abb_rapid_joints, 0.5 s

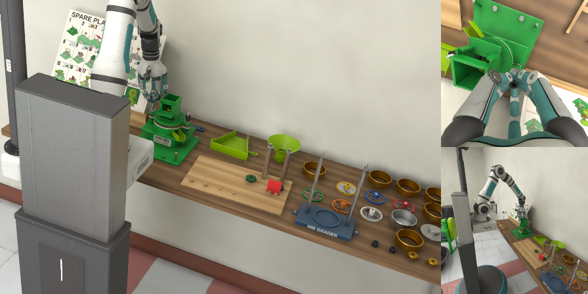R joints -12 22 111 -8 50 -35, 536 77 167, -2 -12 -99, 60 79 -11, 12, tips 0 -13 147, 11 -3 146, 8 11 146, -9 13 147, -15 -5 146. Torso joints 703. Base. Camera -1106 -655 1119, 82 22 -53, 34 -93 13
MoveAbsJ [-12.4,21.8,110.8,-8.3,50.2,-35.1], vmax, fine, tool0;
g_MoveTo 11.9;
Set_thumb [0.0,-12.6,147.3];
Set_index [11.1,-3.5,146.4];
Set_middle [7.8,10.9,146.5];
Set_ring [-9.1,13.0,146.9];
Set_little [-14.8,-4.6,146.0];
Set_torso [703.1];
Set_base [0.0,0.0,0.0];

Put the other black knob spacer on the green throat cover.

MoveAbsJ [-12.3,22.4,110.8,-8.5,49.6,-35.0], vmax, fine, tool0;
g_MoveTo 0.2;
Set_thumb [0.0,-3.6,143.3];
Set_index [4.1,-1.4,143.3];
Set_middle [-3.2,2.9,139.5];
Set_ring [-0.1,0.0,138.9];
Set_little [-6.8,0.4,142.0];
Set_base [0.1,-0.1,0.0];
